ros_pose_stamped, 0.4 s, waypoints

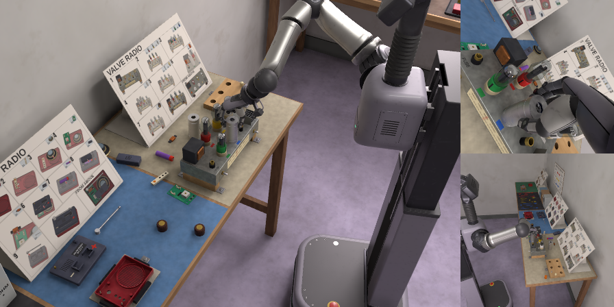R 500 -25 156, 0 1 -100, 100 -7 0, 34, tips 14 13 104, 21 59 106, 5 60 105, -8 36 47. Base. Camera 311 1227 1289, 11 -70 -71, -99 -16 1
pose: {position: {x: 0.5002, y: -0.0247, z: 0.1561}, orientation: {x: -0.730, y: -0.684, z: -0.005, w: 0.002}}
gripper: {position: 0.0337}
thumb: {thumb_x: 0.0138, thumb_y: 0.0131, thumb_z: 0.1043}
index: {index_x: 0.0207, index_y: 0.0590, index_z: 0.1062}
middle: {middle_x: 0.0053, middle_y: 0.0596, middle_z: 0.1051}
ring: {ring_x: -0.0084, ring_y: 0.0361, ring_z: 0.0470}
base: {forward: 0.0000, left: 0.0000, turn_left: 0.000}

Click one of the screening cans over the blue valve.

pose: {position: {x: 0.4994, y: -0.0264, z: 0.1865}, orientation: {x: -0.721, y: -0.693, z: -0.001, w: 0.000}}
gripper: {position: 0.0519}
thumb: {thumb_x: 0.0133, thumb_y: 0.0039, thumb_z: 0.1042}
index: {index_x: 0.0199, index_y: 0.0739, index_z: 0.1050}
middle: {middle_x: 0.0057, middle_y: 0.0726, middle_z: 0.1051}
ring: {ring_x: -0.0084, ring_y: 0.0351, ring_z: 0.0500}
